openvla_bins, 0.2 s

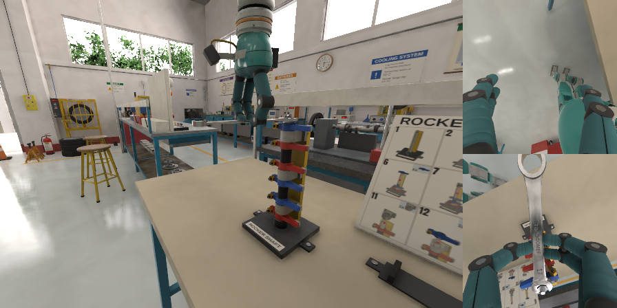R 36 -54 333, 0 95 31, -29 -29 91, 12, tips 0 -18 129, 12 11 130, -12 12 130. L -366 -85 83, -1 97 26, 100 -1 7, 126, tips 0 75 145, 12 -74 147, -12 -74 147. Base. Head 5 15. Camera 283, 0 -97 -26

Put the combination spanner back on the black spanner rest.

129 128 125 130 118 129 0 128 128 128 128 128 128 128 128 128 128 128 128 128 128 128 255 128 128 128 128 128 128 128 128 128 128 128 128 128 128
